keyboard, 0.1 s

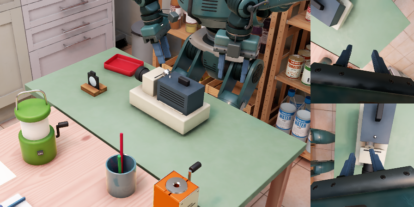R 47 674 1255, 30 94 -14, -42 0 -91, 36. L 227 610 1038, 0 100 0, 94 0 -34, 50. Base. Camera 854, 1 56 83, 100 -3 0

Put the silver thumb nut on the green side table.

R> a1 f2 k2 e2 l3
